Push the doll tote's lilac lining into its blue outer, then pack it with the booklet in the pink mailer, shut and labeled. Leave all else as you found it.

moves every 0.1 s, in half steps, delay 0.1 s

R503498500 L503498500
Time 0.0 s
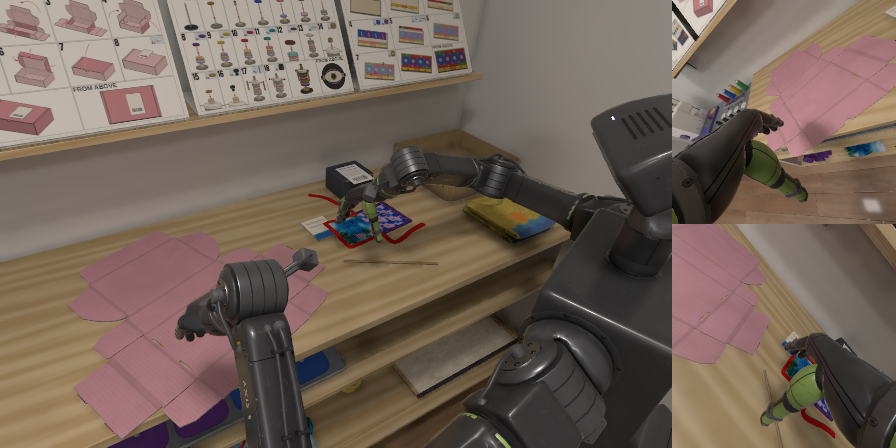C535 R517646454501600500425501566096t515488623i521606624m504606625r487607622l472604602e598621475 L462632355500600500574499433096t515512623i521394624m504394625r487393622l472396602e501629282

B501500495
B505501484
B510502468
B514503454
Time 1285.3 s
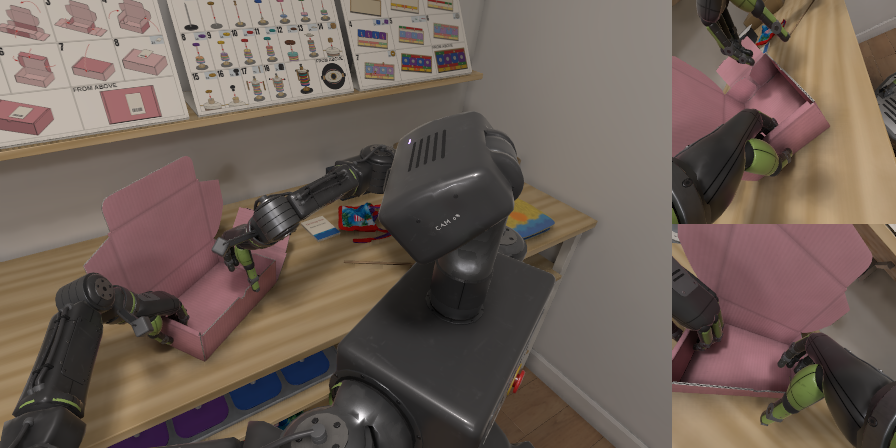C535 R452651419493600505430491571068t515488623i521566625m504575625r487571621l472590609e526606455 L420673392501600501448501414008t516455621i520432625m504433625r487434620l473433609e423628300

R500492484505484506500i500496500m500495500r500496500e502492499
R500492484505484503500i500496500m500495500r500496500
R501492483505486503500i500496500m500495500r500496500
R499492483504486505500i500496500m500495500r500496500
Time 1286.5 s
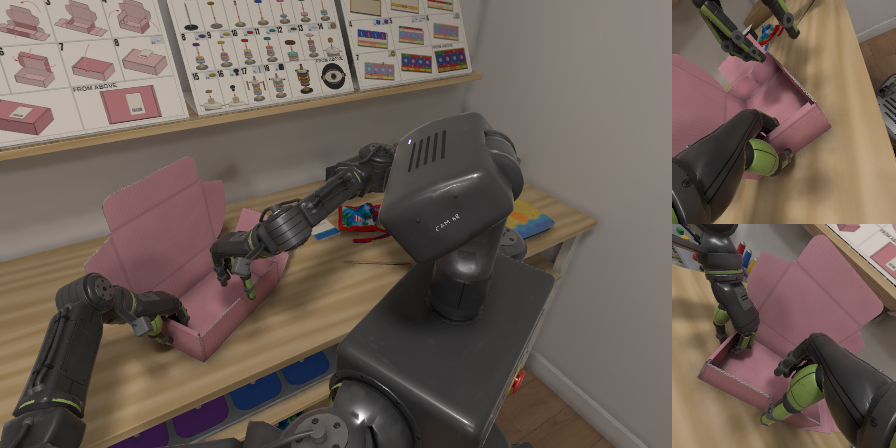C535 R448648409482598509413480545050t515488623i521551626m504556625r488555622l472590609e525605455 L420673392501600501449501414008t516456621i522433625m504433624r488434620l473433609e423628300

R493498482501488504500t500504501m500497500
R493500482501488504500t500512503i500496499m500499499
R494500484501490502500t500508501i500501500m500498500l501497500
R493498485501490502500t500505500i500501500m500498500l501496500e496498498
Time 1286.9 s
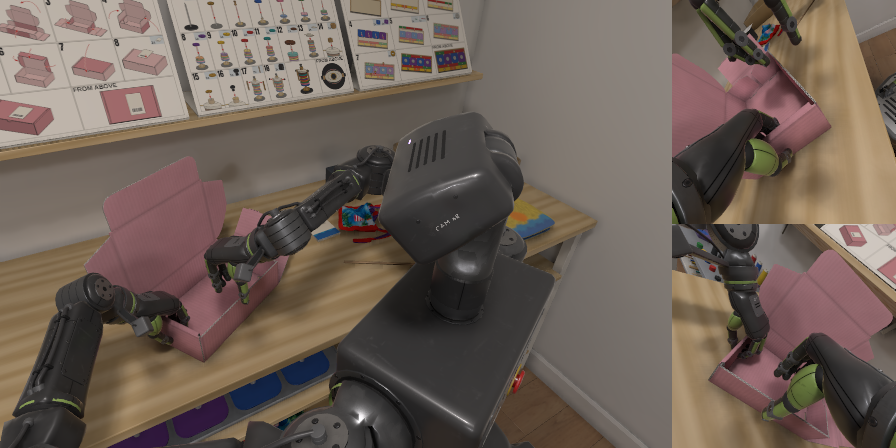C535 R446649405479597508410478537040t515495625i521548625m504553625r488551622l472590609e524607454 L420673392501600501449501414008t516456621i522433625m504433624r488434620l473433609e423628300

R493498485500488503500t500502499l500496500e497496497
R494498484501488504500t499503499l500495500
R494500484501490504500t499504500l500495500
R493500482500490503500t500506500l500495500
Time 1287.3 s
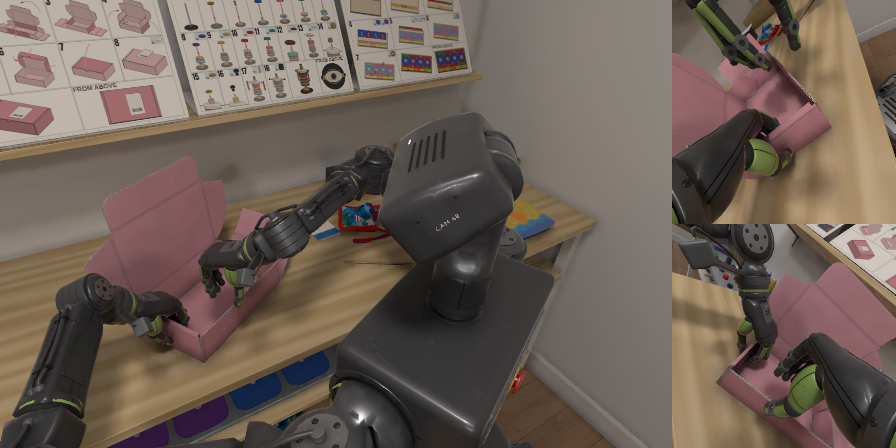C535 R444649401476597507407475528035t515501624i521550625m504551625r488551621l473582609e523606454 L420673392501600501449501414008t516456621i522433625m504433624r488434620l473433609e423628300

R493500485501490502500t500507500l500495500
R495498488501490502500t500507500l500495500
R498498491501494502500t500511500l500495500
R499498496500496503500t500512500l500495500
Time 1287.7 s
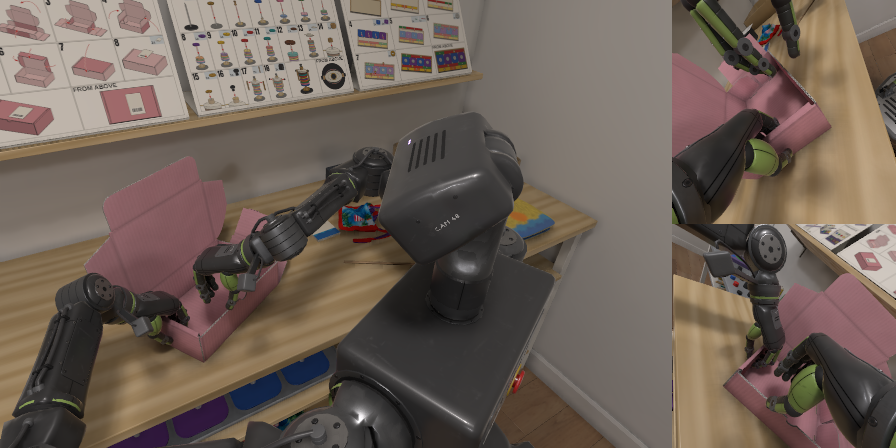C535 R442649398475597506406474522025t515510624i521550625m504551625r488551621l473576609e522607453 L420673392501600501449501414008t516456621i522433625m504433624r488434620l473433609e423628300

Rt500512500l500495500
R503498500500500500500t500511500l500495500
Rt500509500l500495500
Rt500508500l500495500
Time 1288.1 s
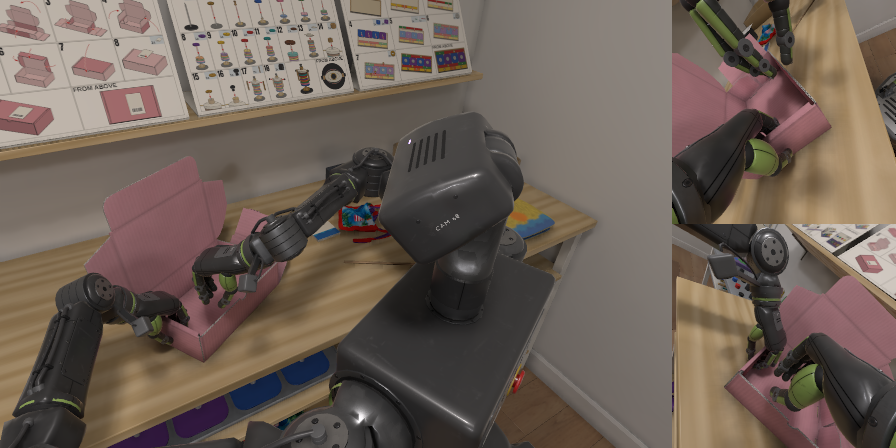C535 R442649398475597506406474521011t515524624i521550625m504551625r488551621l472569609e522607453 L420673392501600501449501414008t516456621i522433625m504433624r488434620l473433609e423628300

Rt500508500l500495500
Rt500508500l500495500
R504498502t500507500l500495500
Rt500507500l500495500
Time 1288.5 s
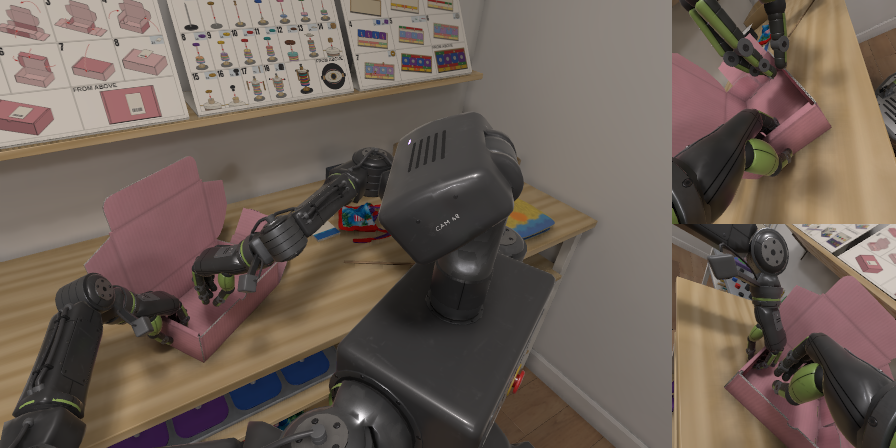C535 R442649398475597506406474521003t515533625i521550625m504551625r488551621l472564609e522607453 L420673392501600501449501414008t516456621i522433625m504433624r488434620l473433609e423628300

Rt500506500l500495500
Rt500506500l500494500
Rt500506500l501494500
R500498497t501508497i500496498m500498499l501495500
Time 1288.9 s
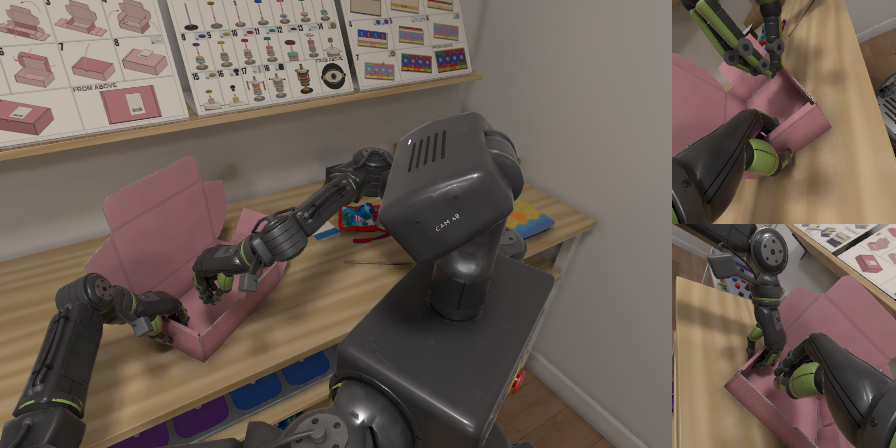C535 R442649398475597506406474521000t515539625i521551625m504551625r488551621l472557609e522607453 L420673392501600501449501414008t516456621i522433625m504433624r488434620l473433609e423628300

R494500487t501514494i499492497m500496498
R488506473t501514494
R481514461t501504499i499497499m500499500
R477522454t501502500m500500501e458510465
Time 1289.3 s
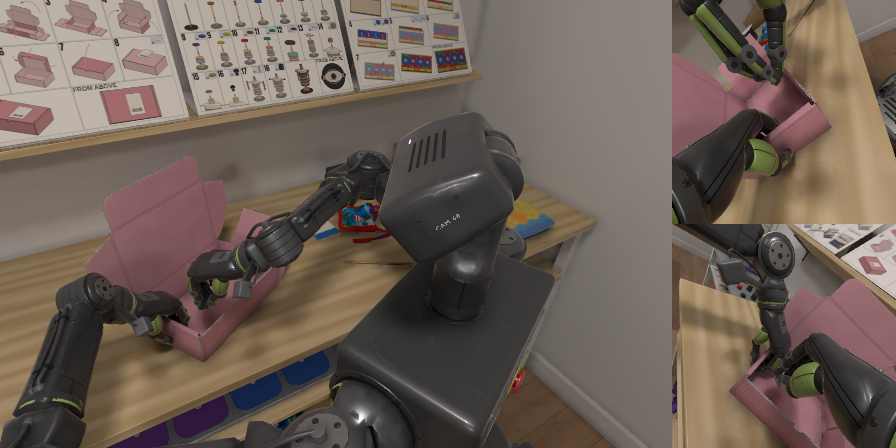C535 R440650394475597506406474521000t514543623i521551626m504549624r488551621l473553609e519608451 L420673392501600501449501414008t516456621i522433625m504433624r488434620l473433609e423628300

R481526461t501502499i500497499e466514471
R488526476e479516481
R497526490m500500499e491518492 Lt499476487i498523490m501509496
R502524496e495518497 L506502500
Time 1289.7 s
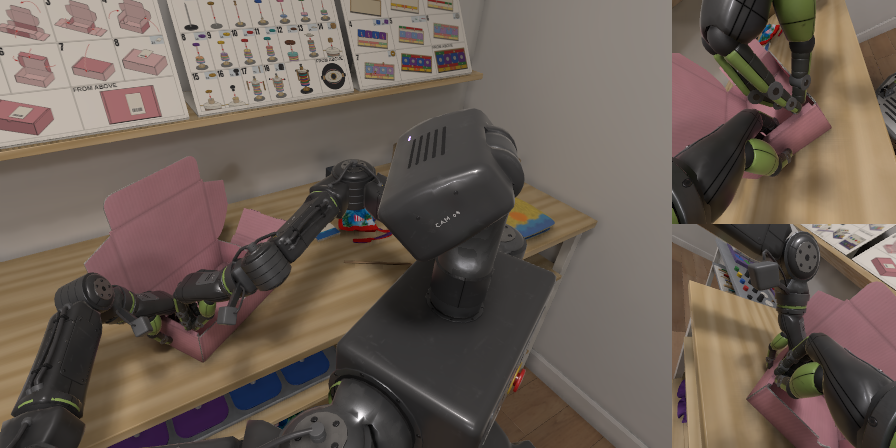C535 R436657387475597506406474521000t515541624i521551626m504549625r488551621l473553609e512611445 L420673392501600501449501414007t516456621i522433625m504433624r488434620l473433609e424628300

R502514499e497508500 L503498500
R503520500t501509497i499494498m500498499 L503502500500500500500t500475487i499523490m500510496l500502500
R501520502t502514494i499491496m501496498 L501502502
R501520502t503515494i499490496m501495498 L503502503
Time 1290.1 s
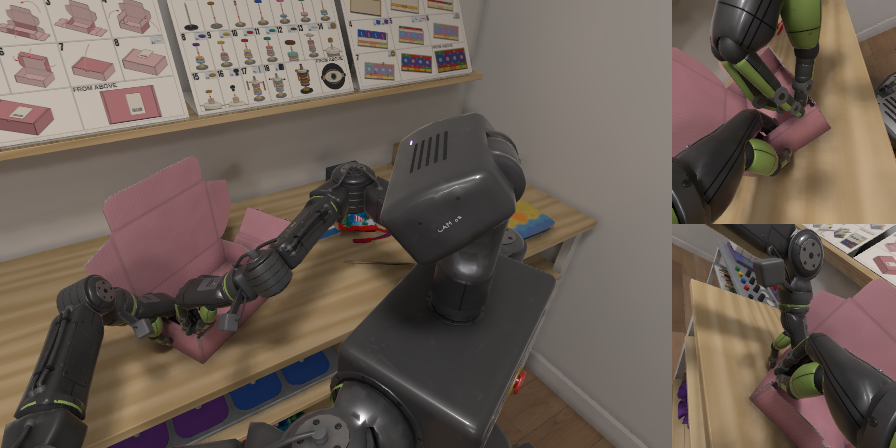C535 R436658386474596506406473521000t514544623i521551626m504550625r488551621l473553609e511612444 L420674391500600500449500414003t515454621i521436624m505435623r488436619l473434609e424629300

Rt503513494 L503502503500500500500
R498518504m500495498
Lt502476487i499521491m500508497r500505498l500499500
Ri499491496m500496498
Rt502511495 Lt502479490i499519493m500507498
Lt500485494i499515495m500505499r500503499
Ri499492497 Lt500488495i499513495m500503499l500501500
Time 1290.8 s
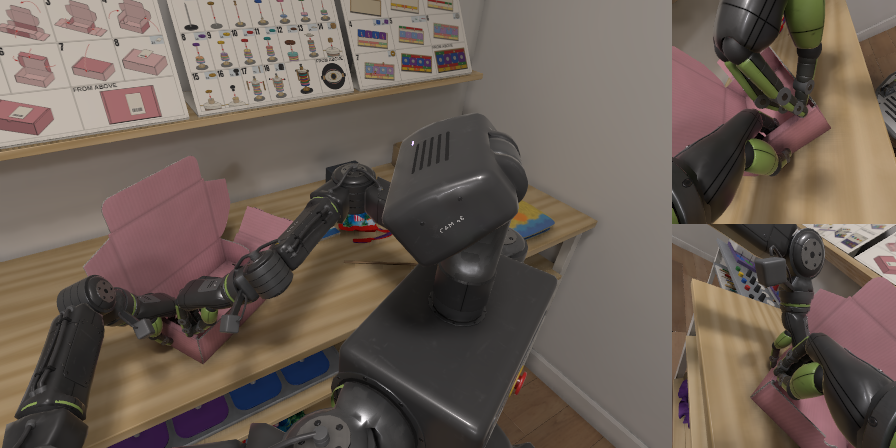C535 R436659386474596506406473521000t514545621i522550625m504550625r488551621l473553609e511613444 L420673391500600501449501414003t515455621i522436624m505436624r488436619l473434609e424629300

Ri499493497 Lt500490496i499511496m500502499r500502500
Rt502510495 Lt500491496i499510496r501501500
Lt500492497i499508497m500501499l500499500
Lt501493498r500501500
Lt501493498i500507498
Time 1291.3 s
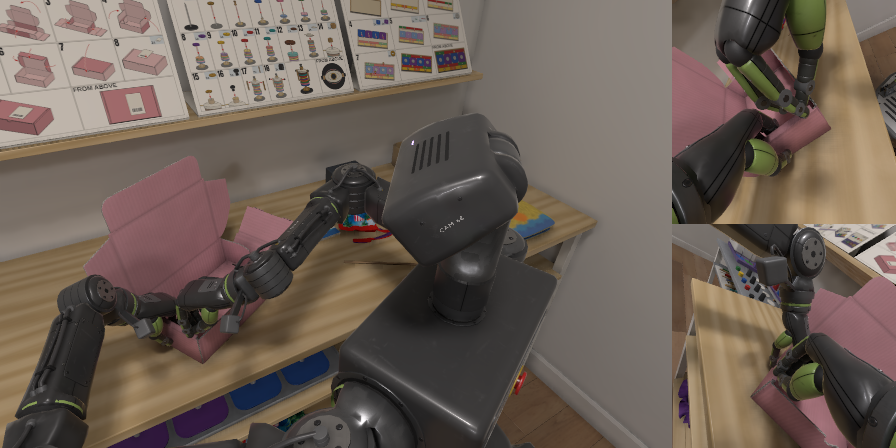C535 R436659386474596506406473521000t514546620i523550625m504550625r488551621l473553609e511613444 L420674392500600501449501414005t514456622i521437624m505436623r488436620l473434609e424629300

Rt501509496i499494498m500497499 Lm500501500l499501500
hold
Ll500501500
Ri498495498
Rt501508496
hold
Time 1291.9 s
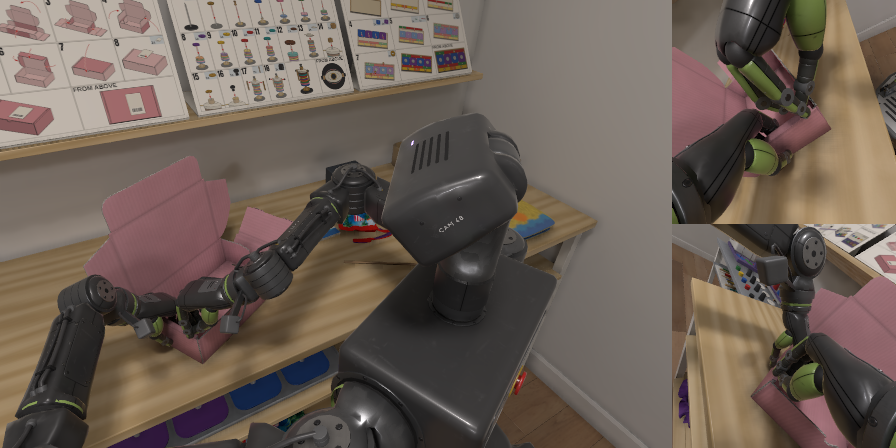C535 R436659386474596506406473521000t513546620i523549625m503550625r488551621l473553609e511613444 L420674392500600501449501414005t514457622i521437624m505436624r488436620l473435609e424629300

Ri499495498
Lt501494498i500505498r500500501
Rt502509497i498494497m501496498 Lt501495499i500504499r500499501
Rt502510497 Lt501496499i500503499m499500500
Lt501497499
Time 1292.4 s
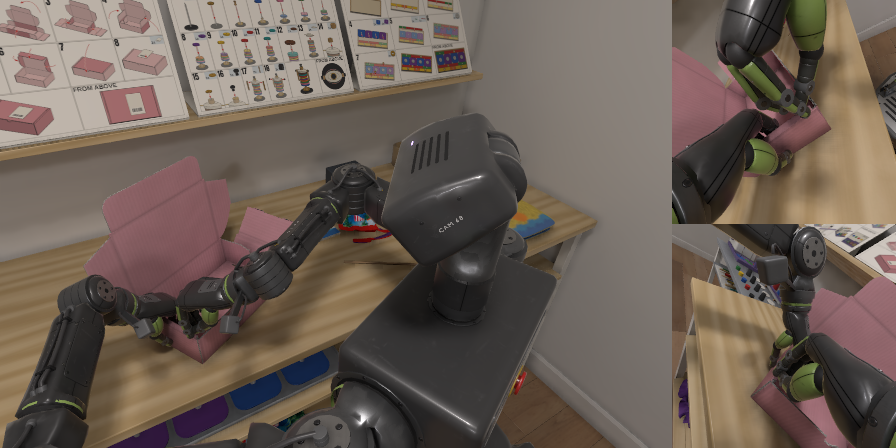C535 R436659386474596506406473521000t513547620i523549625m504550625r488551621l473553609e511613444 L420674392500600501449501414006t514457623i521436624m505436624r488436621l473435609e424629300

Rt503510497i498493497 Li500503500
Rt503510497 Lt501497499i500502500r500499501
hold
Rt503510497i497492497 Lm500499501
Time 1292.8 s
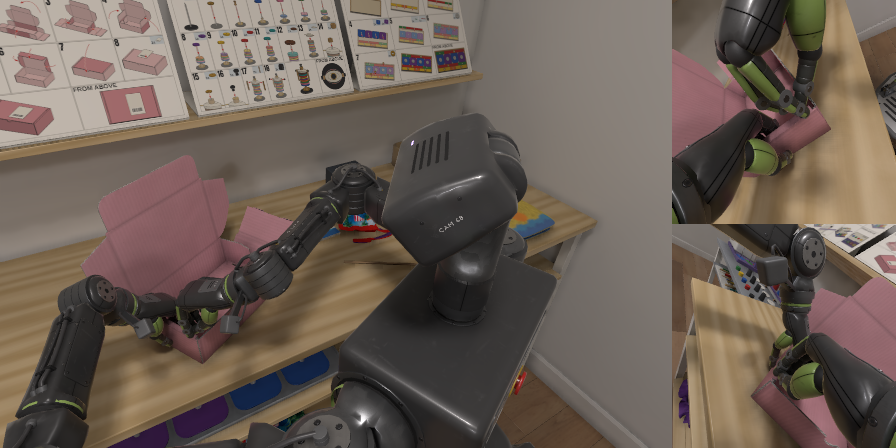C535 R436659386474596506406473521000t514547620i523549625m504550625r488551621l473553609e511613444 L420674392500600501449501414006t514458623i521436624m504436624r487435621l473435609e424629300

Lt502497500r500501500
Rt503510497i497491496m501495497 Lt502497499
Ri498490496
Rt504511496 Lm500501500r500501500
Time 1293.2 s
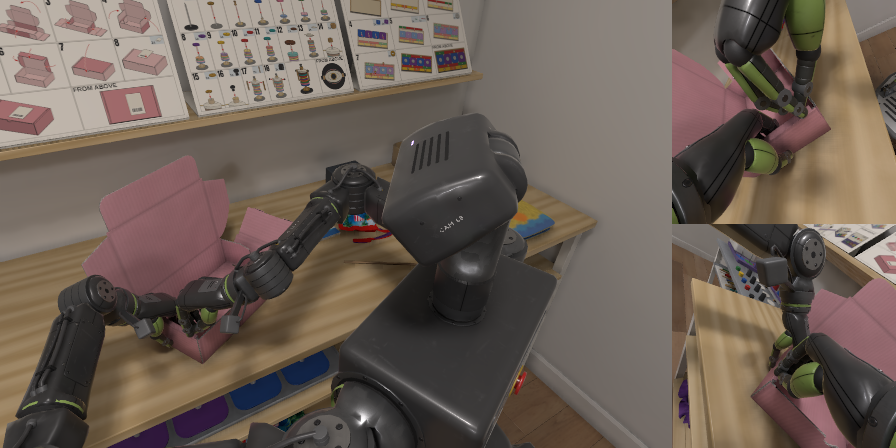C535 R436659386474596506406473521000t513548621i521551625m504551626r488551621l473553609e511613444 L420674392500600501449501414007t515458623i521436624m504435625r488435621l473435609e424629300

hold
hold
Lt501497500r500501500
Lt501498500i500501500
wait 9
Lt502492497i500504499m500502499r500502499l500501500
Lt503483493i500509498m500504499r500503499
Lt504477489i499512496m500506498r500504499l500501500
Li499512496l500501500
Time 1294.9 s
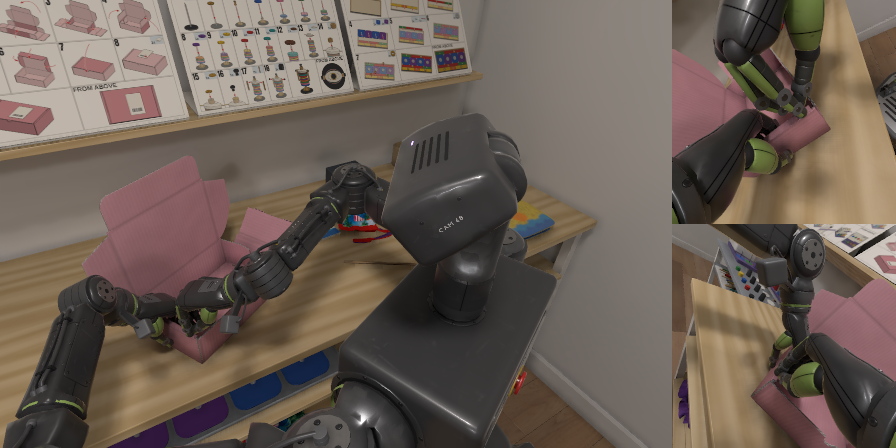C535 R436659386474596506406473521000t513548621i521551626m504552626r488551621l473553609e511613444 L420674392500600501449501414004t515456623i520437624m504437624r487437621l473437609e424629300

Lt503478490i499512496l500501500
L500500500r501504499l500501500
Ll500501500
Ll500502500
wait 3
R498506504t504506498i499493497m500497498r500503501l499502500
R498496504t503491502i500507500m500510500r499513501l499509501
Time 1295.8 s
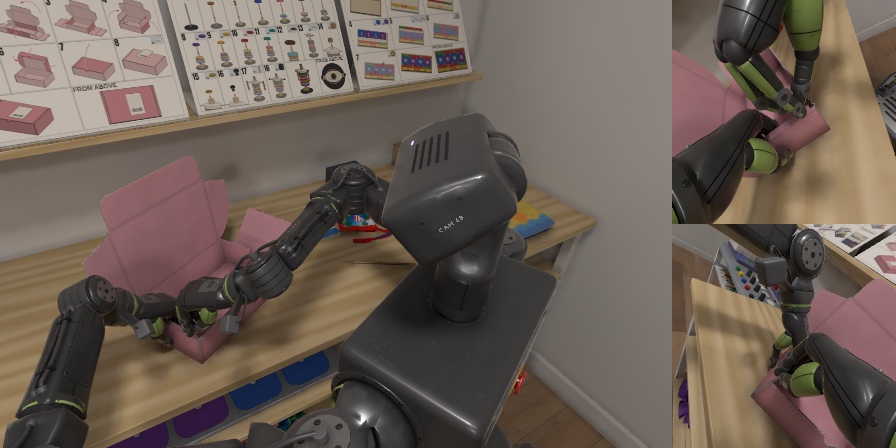C535 R436659386474596506406473521000t513548621i521551626m504552626r488551622l473553609e511613444 L420674392500600501448501414004t515456623i520437625m504437624r488437621l473437610e424629300

R500478503t502473503i501522500m500518500r499524501l498520501
R503458503t502467503i501525500m500522500r500525500l501521500
R509448511500496500500i500520500r501516499l501517499
R516450523500492500500m500511499l501511499
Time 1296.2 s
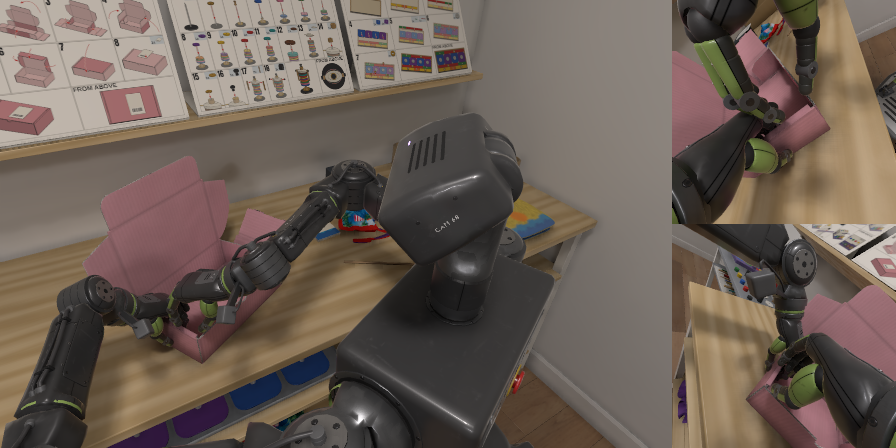C535 R436652387475597506406474520041t515518624i522576626m504573626r487578622l472576610e513609446 L420674392500600501448501414004t515456623i520437625m504437624r488437621l473438609e424629300

R525456545500486500500t500496500m500506500e553476544 L502500499500504500500
R534460568500478500500e581476560 L502500496500510500500
R541462583498472501500e605482566 L501500492500516500500t503480491m500506498r500504498
R546464589498470501500 L501500489500522500500
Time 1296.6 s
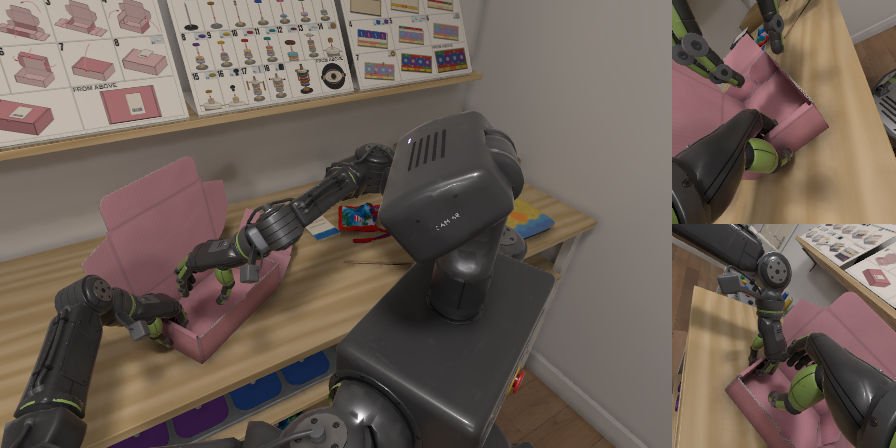C535 R441645398474597502404474508050t515514624i521579626m504579625r488580622l472582609e523605454 L420674391501600501444501417004t515455623i520436625m504437624r488438621l473438609e424629301

R549466589500472503500 L499500490500520500500
R551472588500472503500 L500500494500514500500
R555480587500472506500 L502500496t501480491i500516495r500501500
R562486586498474510500
